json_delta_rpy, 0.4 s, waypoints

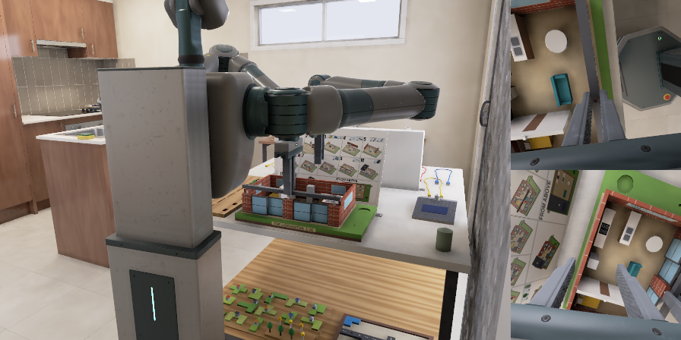R 522 -239 177, 0 0 -100, -100 -7 0, 66. L 332 -178 109, 0 0 -100, -99 12 0, 14. Base. Camera -807 -486 478, 91 34 -25, 34 -94 -2

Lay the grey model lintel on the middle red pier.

{"right": {"position": {"x": 0.1, "y": 0.4, "z": 0.0}}, "left": {"position": {"x": 0.3, "y": 2.1, "z": 0.1}, "grip": 0.06}, "base": {"forward": 0.0, "left": 0.1, "turn_left": 0.0}}
